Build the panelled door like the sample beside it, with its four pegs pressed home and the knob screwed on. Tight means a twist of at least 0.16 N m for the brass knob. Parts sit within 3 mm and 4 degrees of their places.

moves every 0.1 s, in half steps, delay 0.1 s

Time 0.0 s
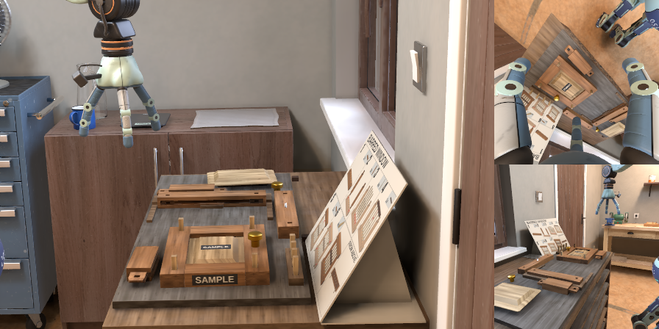C516 R436594637500600500473500596142t500418647i571541647m429541647e359508670

hold
B502502497
B507508490
B514515480
B521522470
B527527462
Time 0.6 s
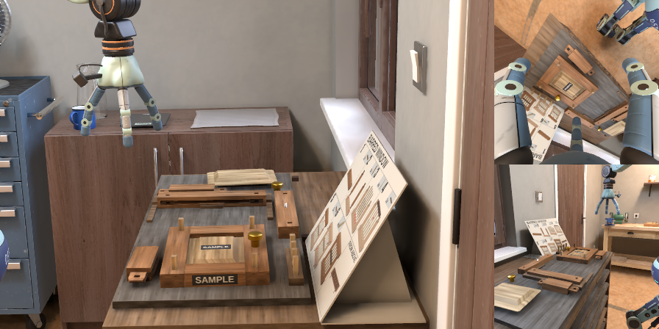C516 R437594638501600500478500598142t500418647i571541647m429541647e363508676

B530531458
B531532456
B530530457
B527527461
B522523468
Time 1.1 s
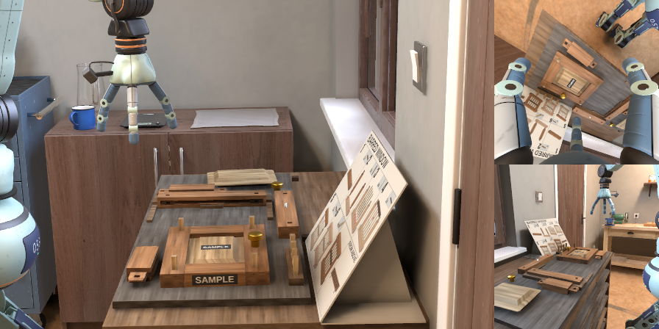C516 R443594643500600500494500600142t500418647i571541647m429541647e375508692

B516517477
B510510486
hold
hold
hold
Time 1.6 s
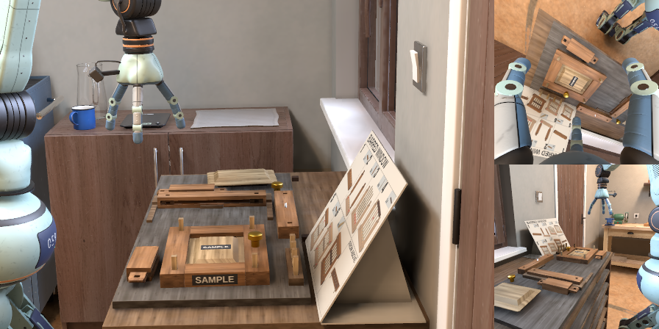C516 R445594644500600500499500600142t500418647i571541647m429541647e379508696

hold
hold
hold
hold
R497522502500506500500t500503500i497498500m503498500
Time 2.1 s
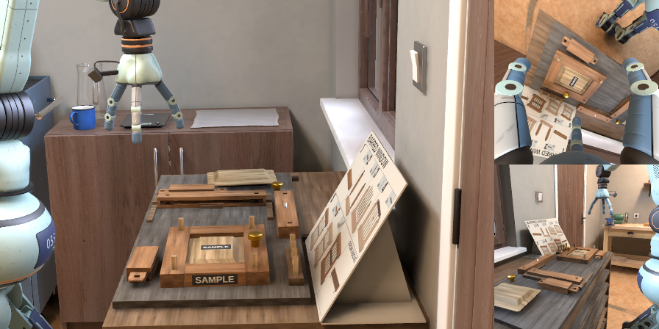C516 R445594644500600500498500600142t500418647i571541647m429541647e379508696

R495546503500514500500t500512500i490494500m510494500
R493574504500522500500i490494500m510494500
R490596506500528500500t500510499i491495499m509495499
R486614509500532500500t500506500i491495500m509495500
R485620510500536500500t500505500i490495500m510495500
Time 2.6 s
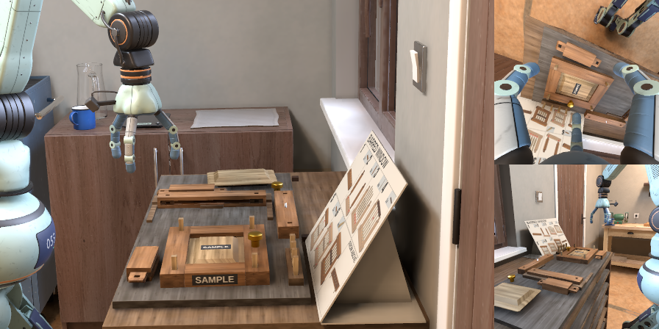C516 R443612645500600500517500599119t500432647i558534647m442533647e382509694

R485618507500536500500t500505500i490494500m510494500
R485620507500536500500t500507500i490494500m510494500
R488612507499532498500t500508500i496498500m504498500
R488600507499526498500t500508500i496498500m504498500
R492574505500516500500t500508500i498499500m502499500
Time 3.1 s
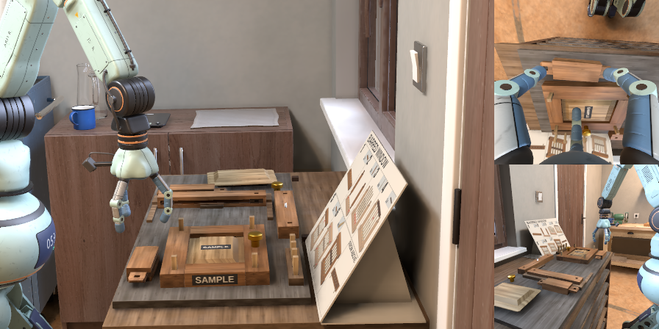C516 R439647648500600500549500587092t500444647i546527647m454527647e397517683

R497546502500508500500t500505500i487493499m513493499
R500524500t500501500i499499500m501499500
R498512501t500502500i499499500m501499500
R500504500t500501500i505503500m495503500
R500502500
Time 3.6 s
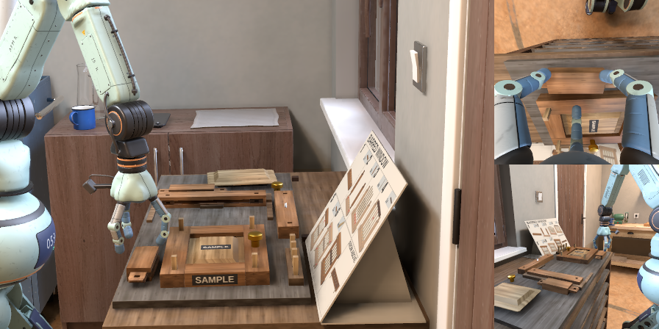C516 R438654648500600500552500585082t500449647i541524647m459524647e401520680

hold
hold
hold
R493516500
R487534499
R491538496
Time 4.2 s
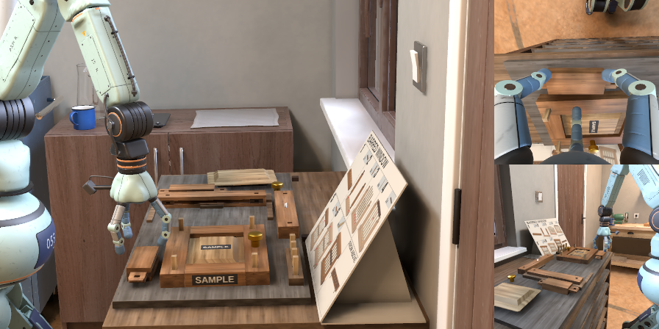C516 R437656648500600501552500585085t500449647i544525646m456525646e403521679

R494532499
R494526502
R491518501
R487510501
R486506500
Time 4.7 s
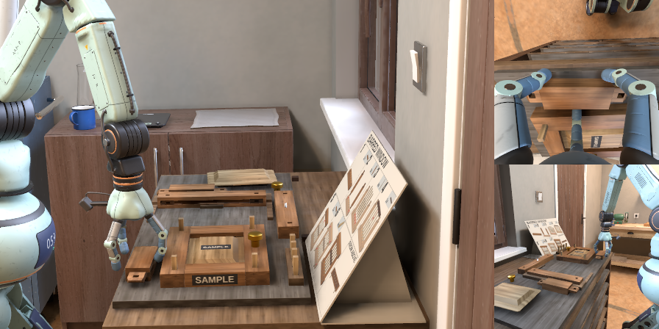C516 R435663648500600500552499585086t500449647i544525646m455526646e405524676

R494504499
R504502500m501499500
R510500501
R510500501
hold
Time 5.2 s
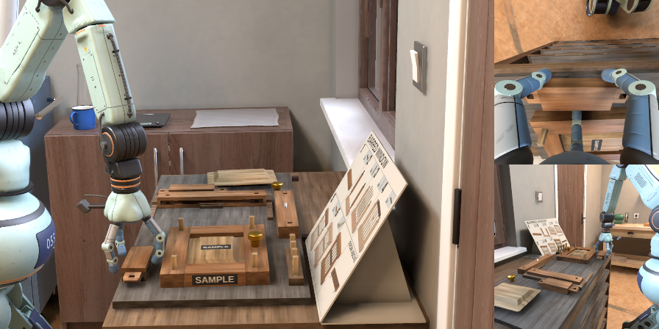C516 R435664648500600500552500585086t500449647i544525646m456526646e406525676

R502500499
hold
hold
Rt500506500i495497500m505497500
Rt500512500i490494500m510494500
Rt500512500i490494500m510494500
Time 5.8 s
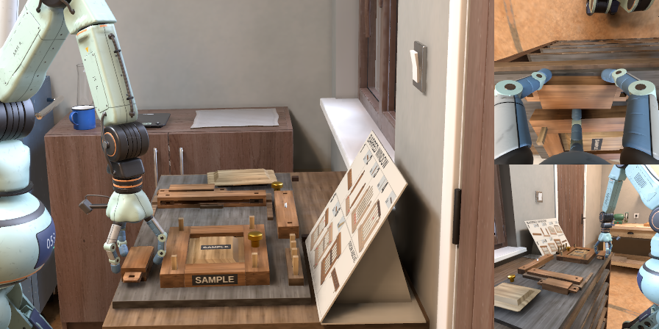C516 R435664648500600500552500585080t500452647i541524647m458524647e406525676

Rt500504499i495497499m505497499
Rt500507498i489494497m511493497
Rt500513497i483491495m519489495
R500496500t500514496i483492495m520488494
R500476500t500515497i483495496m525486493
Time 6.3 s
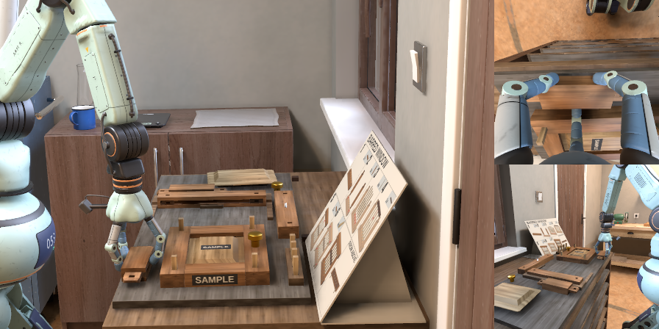C516 R435664648500600500552500585061t500462646i532516645m464521646e406525676

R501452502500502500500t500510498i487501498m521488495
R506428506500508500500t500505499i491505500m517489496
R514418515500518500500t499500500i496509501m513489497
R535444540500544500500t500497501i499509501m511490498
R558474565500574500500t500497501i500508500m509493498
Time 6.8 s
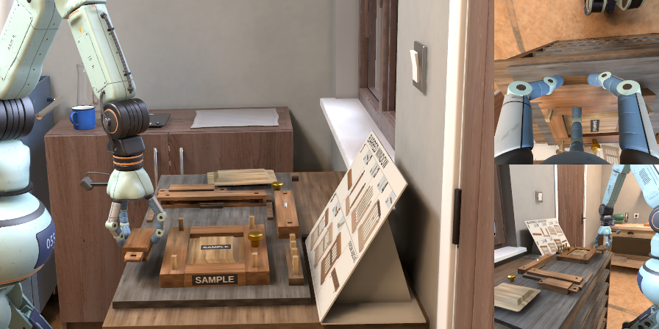C516 R438649650501600500561500579057t500467645i529514646m462521647e397517685

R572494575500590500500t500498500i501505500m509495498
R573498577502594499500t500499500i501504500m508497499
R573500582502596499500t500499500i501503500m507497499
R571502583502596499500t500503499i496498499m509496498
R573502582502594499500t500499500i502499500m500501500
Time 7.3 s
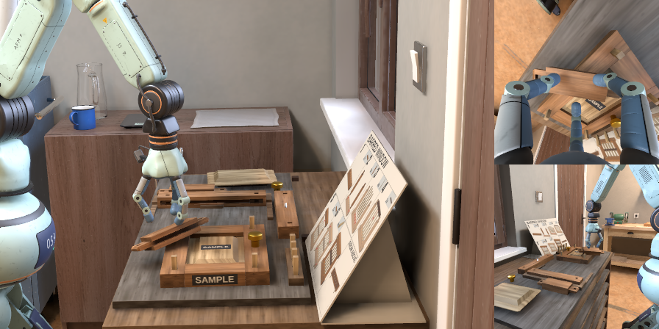C516 R456647671500600500600500508057t500463646i531520646m468518646e404519693

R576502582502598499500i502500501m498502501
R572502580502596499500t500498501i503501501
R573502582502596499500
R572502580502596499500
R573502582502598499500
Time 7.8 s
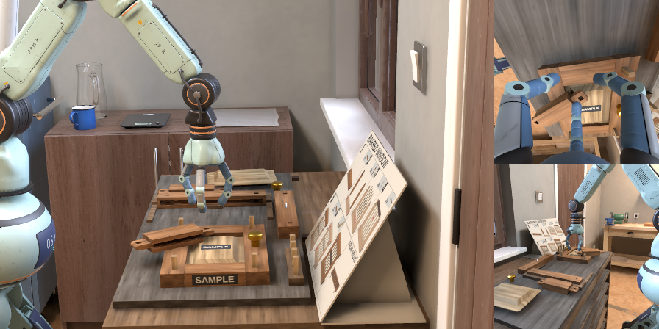C516 R475647694500600500569500427059t500462647i532519646m467519647e414525701

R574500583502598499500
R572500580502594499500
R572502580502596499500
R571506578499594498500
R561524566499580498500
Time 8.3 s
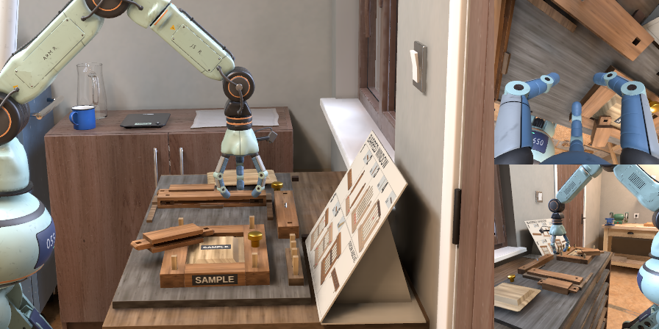C516 R495647716500600500485500401059t500462647i532519646m467519647e425536710

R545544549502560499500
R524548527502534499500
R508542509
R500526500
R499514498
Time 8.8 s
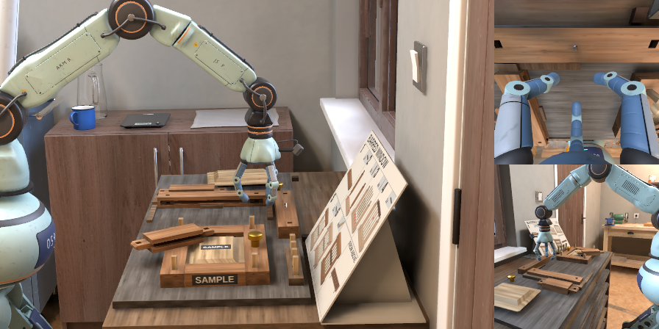C516 R503657726500600500451500413059t500462647i532519646m467519647e432546714

hold
R500504500
hold
hold
hold
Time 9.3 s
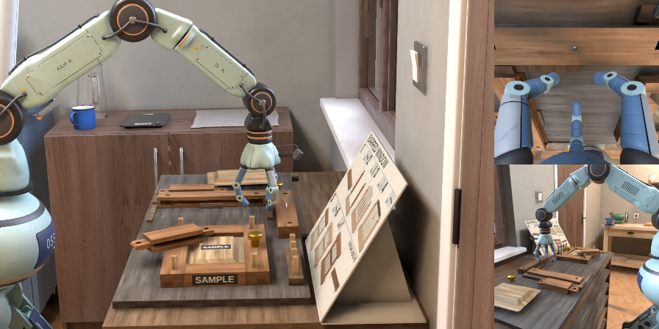C516 R503659726500600500451500413059t500462647i532519646m467519647e433546714

R500478500
R495458496500498500500
R482454478500476500500
R464464459500450500500
R451476441500428500500
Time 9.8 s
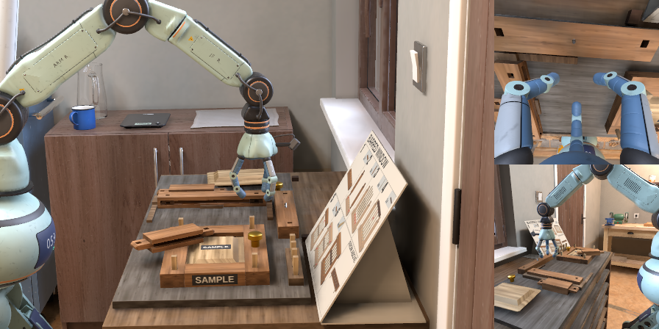C516 R499650721501600500468500405059t500462647i532519646m467519647e427539711

R442490430500416500500
R437498426500412500500
R436498429498412501500
R436498429498410501500
R437498426498408501500
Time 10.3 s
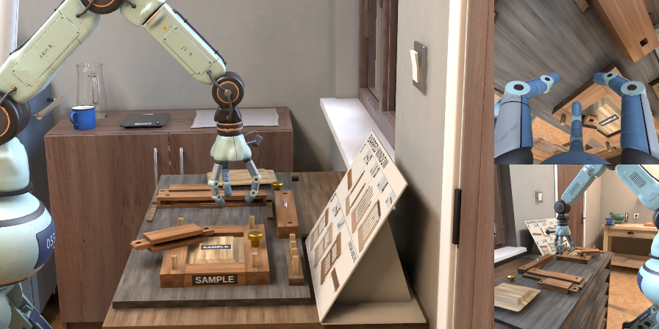C516 R484649704501600500539500408059t500462647i532519646m467519647e419530705

R438498428498410501500
R438498428498408501500
R438498428499410503500
R437498426499408503500
R438498428500410500500
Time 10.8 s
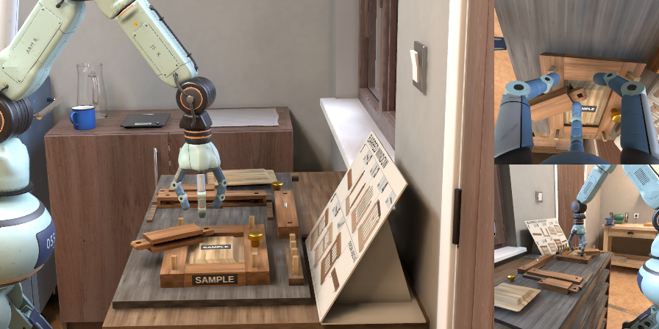C516 R468648684501600500594500467059t500462647i533519646m467519647e410523697

R438498428500410500500
R441498433498416501500
R447498439498424501500
R463500457498444501500
R477500472498464501500
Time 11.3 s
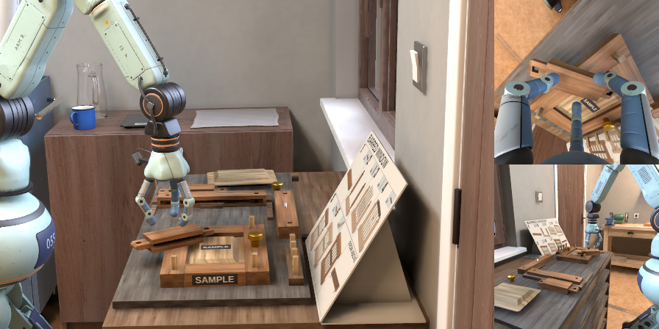C516 R452648665501600501589499545059t500462647i533519646m467519647e402518689

R489500486498480501500
R493500493498490501500
R498500497500496500500
hold
hold
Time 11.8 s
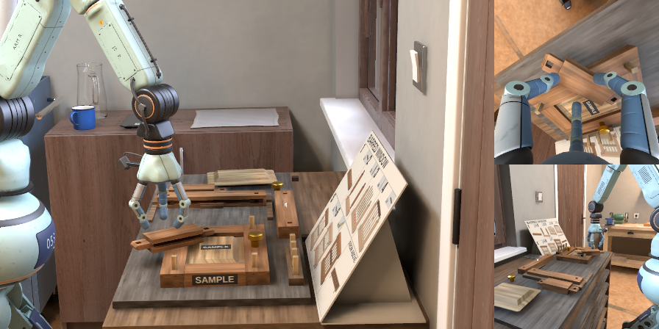C516 R450648662501600500584499554059t500462647i533519646m467519647e401518688

R500500500
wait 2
Rt500478500i511507500m489506500
Rt500481502
Rt500485501i509505500
Rt500491501
Rt500491501
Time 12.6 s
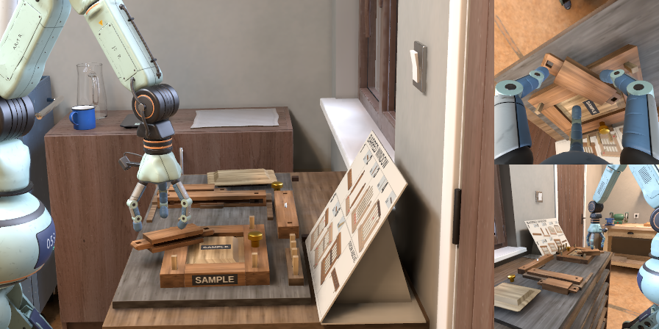C516 R450648662501600500585499553088t500443648i543525647m457524647e401518688

Rt500491501
Rt500491500
Rt500491499
Rt500490499
Rt500491499
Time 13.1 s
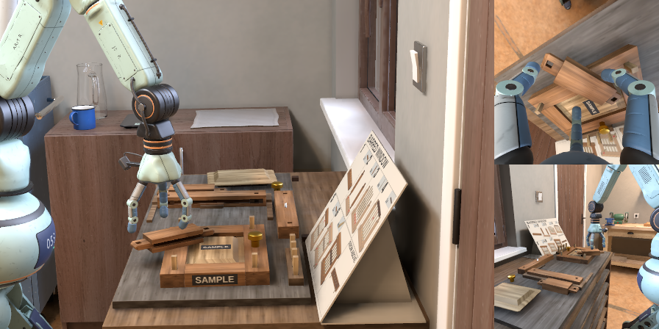C516 R450648662501600500585499553099t500427649i543525647m457525647e401518688

Rt500491498
Rt500493498
R500502500
R500512500500502500500t500499499
R499524498500504500500
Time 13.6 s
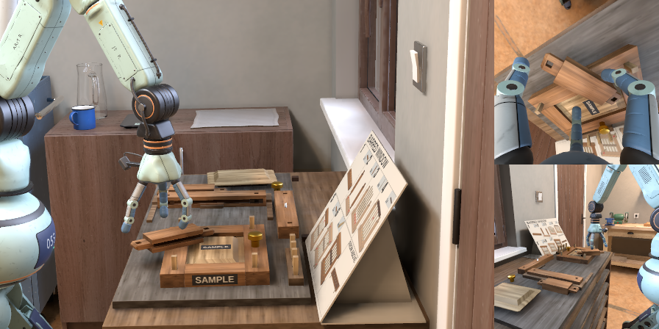C516 R450648662501600500585499553107t500415646i543525647m457525647e402519688

R499532498500504500500t500501500
R500534500
R500530500
R498526501
R498516501
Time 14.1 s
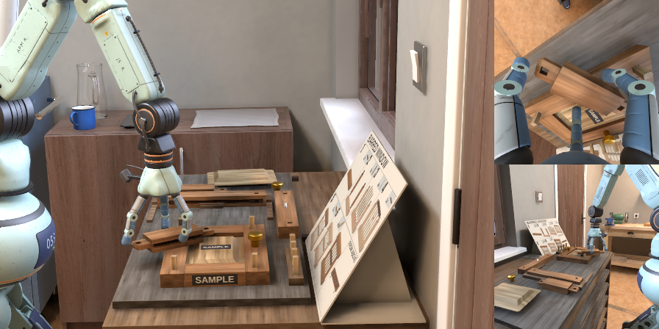C516 R450657662501600500586499551106t500417646i543525647m457525647e407522686

hold
hold
hold
Rt500504500i486492500m514492500
hold
hold
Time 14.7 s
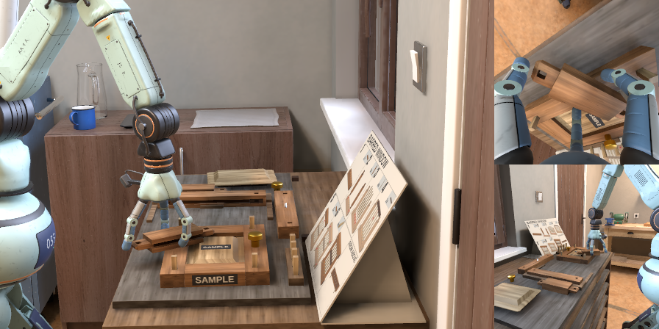C516 R450658662501600500586499552102t500418646i541523647m459523647e408523685

hold
Rm504498499
Rt500499500i496498499m505498499
Rt500498500i495498499m506498499
Ri493498499m507498499
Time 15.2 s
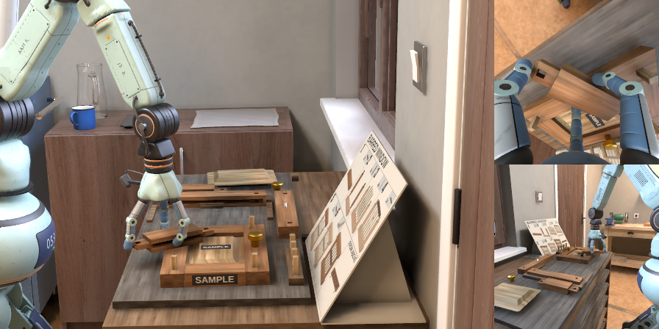C516 R450658662501600500586499551084t500419646i531517647m470517647e408523685

Ri492498499m507499499
Ri491498498m508499498
Ri490499498m508500498
hold
R500496500
R500476500
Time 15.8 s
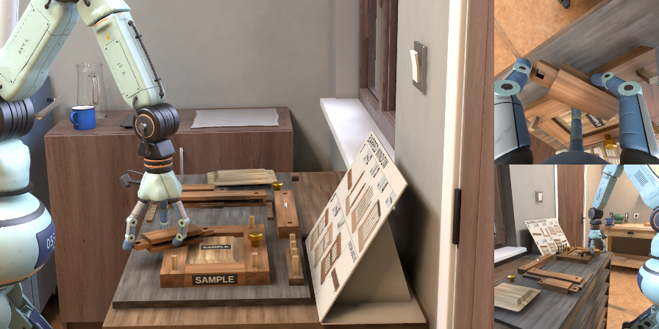C516 R450658662501600500586499551084t500418646i530517647m470517647e408523685

R499458506500498500500
R496456535500482500500
R493464571500462500500
R489478602500448500500
R487492617500440500500
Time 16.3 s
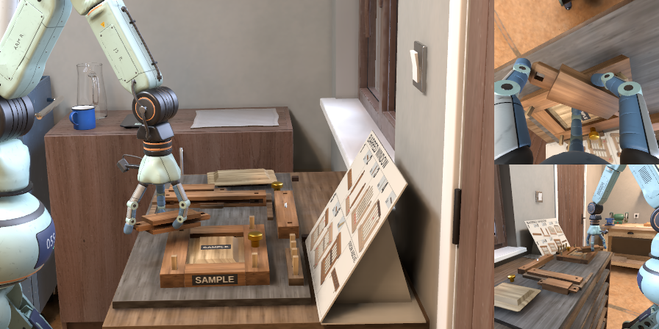C516 R449649673501600500574499567084t500418646i529517647m470517647e399516694

R486500623500436500500
R485500626500434500500
R485500626501434502500
R486504620503438501500
R489524599503448501500
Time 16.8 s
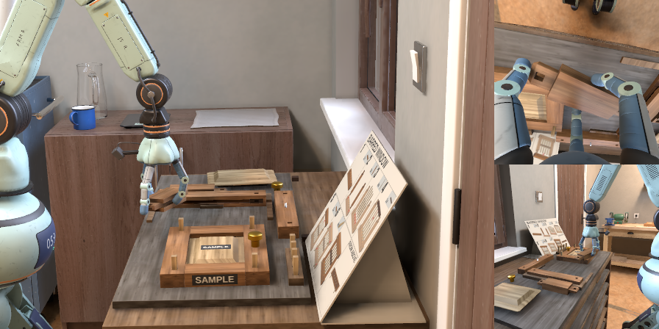C516 R444648706500600499524501597084t500418646i529517647m470517647e396514706

R492544576503460501500
R495550541503478501500
R499540513
R500526500
R500514500
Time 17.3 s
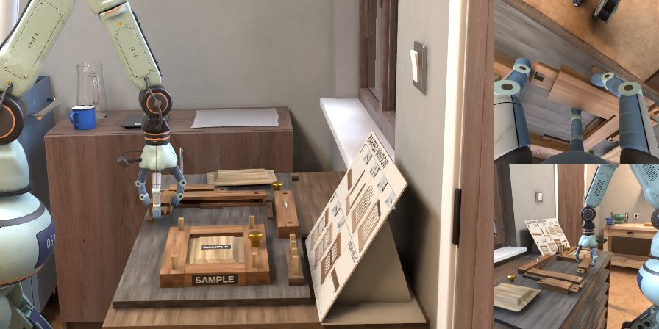C516 R442659719500600500499500600084t500418646i529517647m470517647e404519711

hold
R500502500
hold
hold
hold
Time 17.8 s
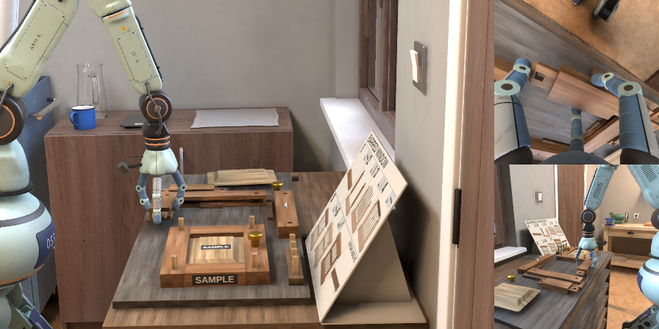C516 R442660719500600500500500600084t500418646i529517647m470517647e405519711

R498512501
R498524504500502500500
R499524503
R500520504
R500512512
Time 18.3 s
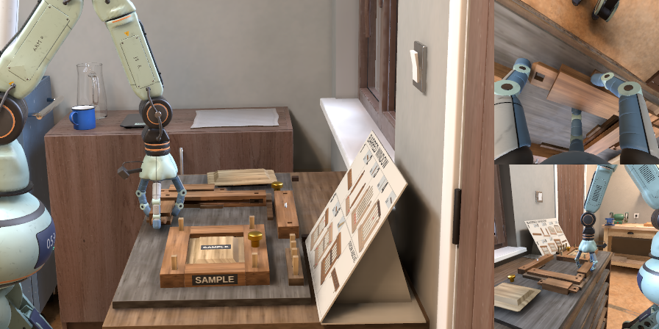C516 R442664720500600500501500600084t500418646i529517647m470517647e409521711

R498502520
R500500526i500502500m502499499
R499500529i501503500m503499499
R500500531i501504500m504499499
R500502531i499504500m506499499
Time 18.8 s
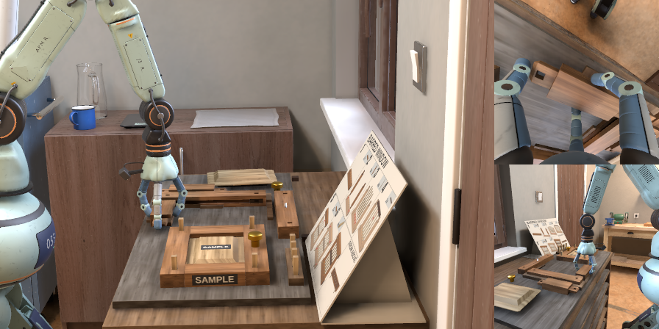C516 R442665725500600500501500600085t500418646i530517647m469517647e410523714

R499500529i498503500m507499499
R499502524i496502500m508500499
R500500514t500497499i495500500m509501498
Rt500494498i494499500
Rt500493498m510502498
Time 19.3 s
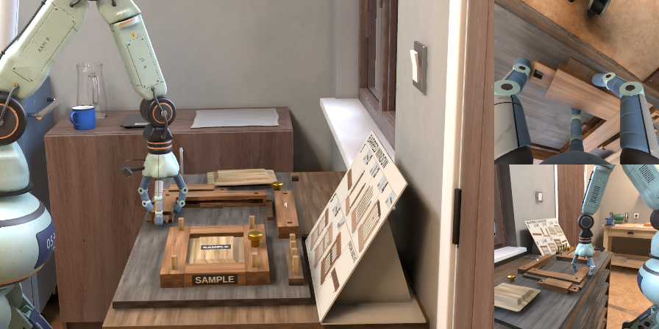C516 R442665732500600500501500600086t500416646i530518647m470516647e410523718

R498502501t500501501i493498500m510503498
Rt500502501i506505500m496507499
Ri517511500m486512500
Ri518512501m483511500
Rt500501501i520513500m481508499
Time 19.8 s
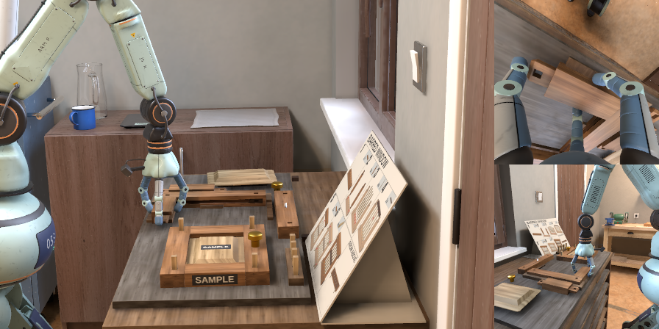C516 R442665732500600501501499600100t500414645i537522647m463525647e410523718

Ri518510498m493501500
Ri502500499m501498500
Ri493495500m505497500
Rt500501500i490494500
Rt500502500
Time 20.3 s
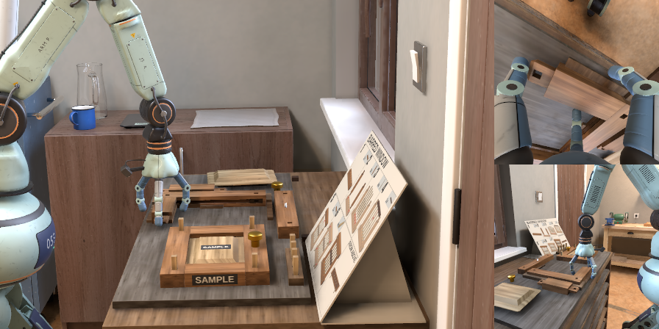C516 R442665732500600500501500600113t500416646i548528647m454526646e410523718

Rt500502500i497498500m501499500
hold
Rt500498499
Rt500498500
R500496500t500505501
R500478500t500519501
R501456502t500517500
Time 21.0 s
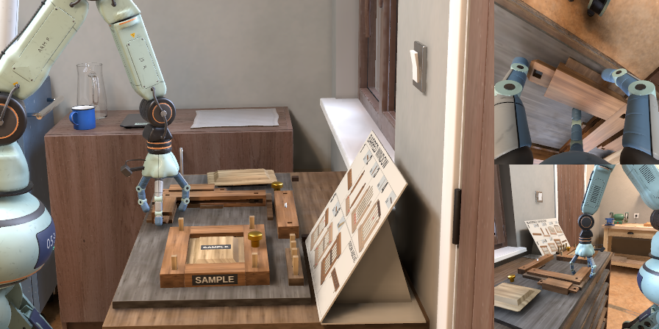C516 R442665732500600500501500600106t500419647i544526647m456525646e408522717

R504434510500494500500t500508501i492495499m509495499
R511426524500482500500t500505501i491494499
R523446559500456500500t500507501i491495499m509495499
R537476592500430500500t500515499i506503501m494504501
R545496611498414501500t500514499i496498500m504498500
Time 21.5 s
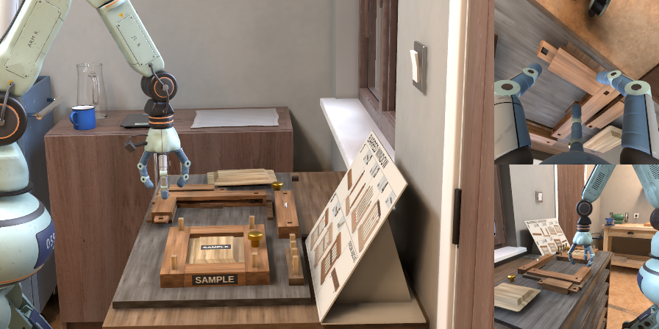C516 R445649741501600500478500597080t500438648i535520646m464521646e400517719

R547502615500410500500t500509499i508504501m493504501
R544504610503416501500i506503500
R539506599503426501500i507504500m493504500
R526516564502452499500
R513524532502474499500
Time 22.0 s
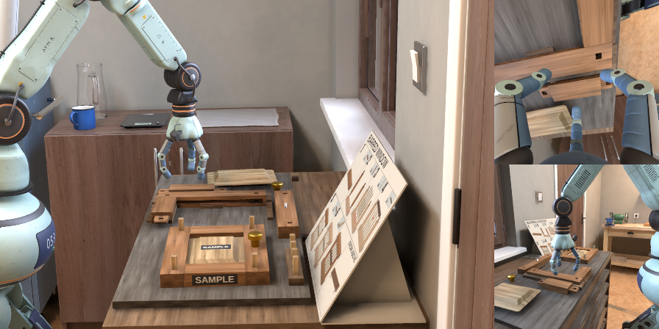C516 R456650769500600500417500556085t500449647i544525647m457525647e409526732

R505522511502490499500
R502512503
R500504500500500500500
R500502500
hold
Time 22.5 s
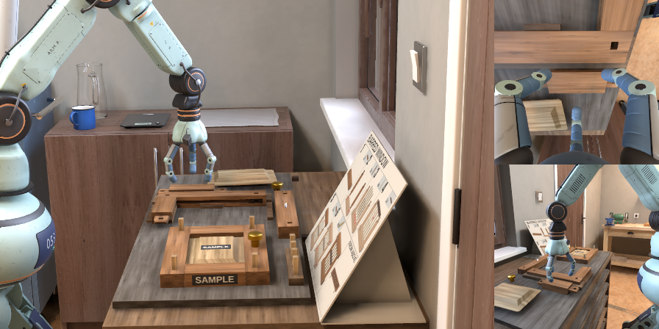C516 R457654772500600500413500550086t500449647i544525647m456526646e410528734

hold
hold
R498514501
R499530503
R499536503
R501532502
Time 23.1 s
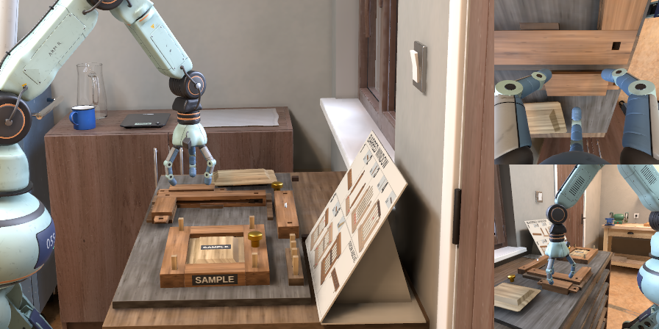C516 R457657772500600500413500550086t500449647i544525647m456526646e412530735

R499524503
R500516507
R500510512
R500506514
R500506514
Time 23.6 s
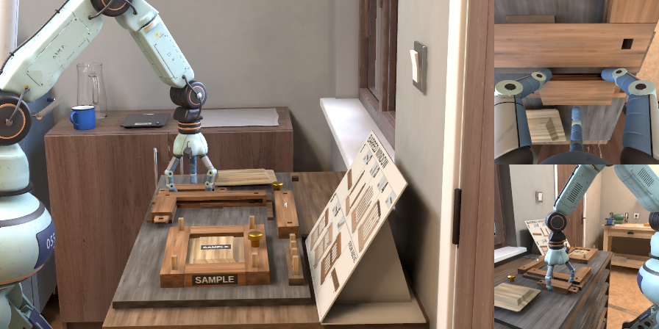C516 R457663774500600500413500550086t500449647i545525647m456526646e414534738

R499506513
R500506507i497502500
R501504502
Ri495503501
R499502498
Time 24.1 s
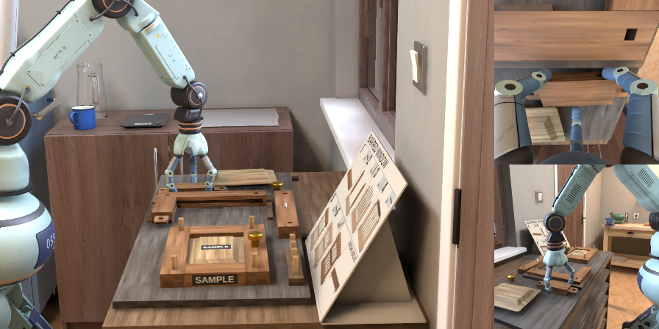C516 R457664776500600500413500550087t500449647i546525646m456526646e415535739

R499500498
Ri500499500
Rt500506500i496496500m505497500
Rt500512500i491493500m510494500
Rt500511500i491494500m511494500
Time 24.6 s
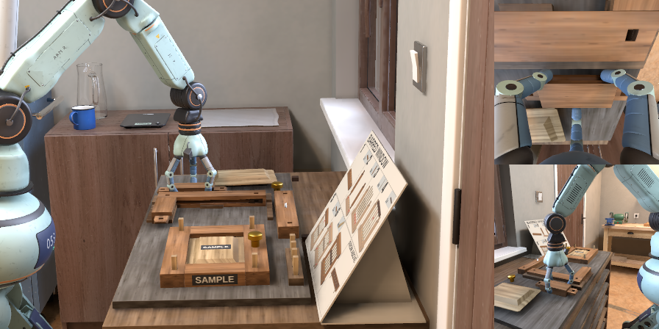C516 R457664775500600500413500550080t500453647i541524647m458524646e415535739

Rt500504499i494496499m506496499
Rt500509497i487493496m513492497
Rt500515496i481490494m520488494
R500496500i482492495m521488494
R500476500t500514497i484496496m525485492
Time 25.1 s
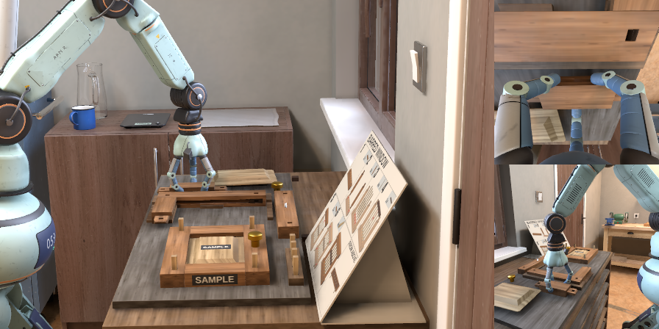C516 R457664775500600500413500550058t500465645i530513645m464521646e415535739

R502454499t500508498i488503498m519488495
R506430494500504500500t500504500i493507500m514490497
R514418481500516500500t500501500i496509501m511491498
R537442453500542500500t500499501i499507501m509492498
R561472424500568500500t500497500i501506500m508494498
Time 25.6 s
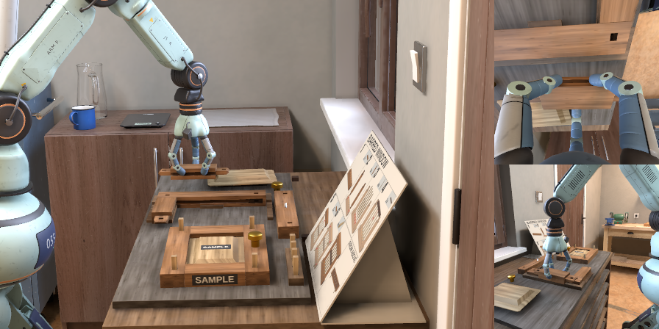C516 R459648773501600500418500558057t500466646i529515646m462522647e409528734

R576494407500584500500i502505500m508495498
R578500403500588500500t500498500i501504500m507497499
R577500401500588500500t500501500i498503500m510495498
R581500399500590500500t500504499i492501499m515492496
R578500403500588500500t500509498i487498497m520489494
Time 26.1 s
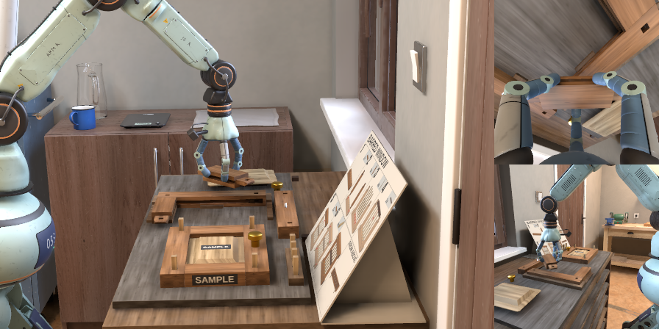C516 R480647747500600501484499599062t500463646i532517646m462521647e416529723

R578504403498588501500m519489495
R563524420497572499500t500507499i489500498m516491497
R549544438499556498500t500504499i491502499m514492497
R526548467499530498500t500502499i494504499m512493497
R508540490499510498500t499500500i497503500m510494498
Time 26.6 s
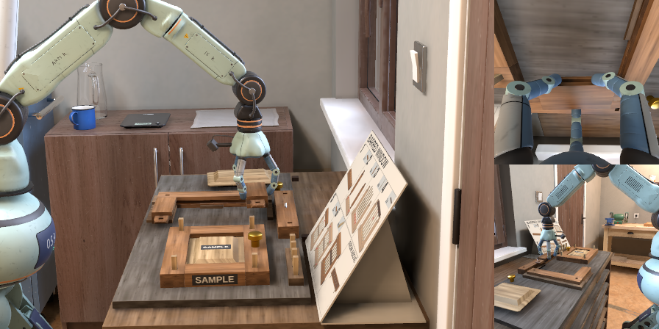C516 R497653726500600501548499588060t500465646i530517646m462521647e427539714

R500526500i498499500m509496499
R498512501t500502500i497498499m511495498
R498504501i495498499
R498502501i495500499m510494498
Ri495502499m509494498
